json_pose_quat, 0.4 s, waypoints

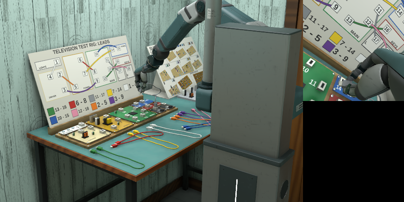R 211 706 121, 5 7 -100, 18 98 8, 1, tips 15 35 125, 18 58 127, 7 46 62. Base. Camera -1289 -545 698, 74 59 -31, 62 -78 0
{"arm": {"position": [0.211, 0.706, 0.121], "rotation": [0.022, 0.093, 0.995, 0.037], "gripper": 0.001, "thumb": [0.015, 0.035, 0.125], "index": [0.018, 0.058, 0.127], "middle": [0.007, 0.046, 0.062]}, "base": [0.000, 0.000, 0.000]}

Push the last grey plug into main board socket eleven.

{"arm": {"position": [0.206, 0.719, 0.066], "rotation": [0.047, 0.058, 0.996, 0.042], "gripper": 0.000, "thumb": [0.017, 0.055, 0.118], "index": [0.019, 0.038, 0.119], "middle": [0.006, 0.045, 0.063]}}
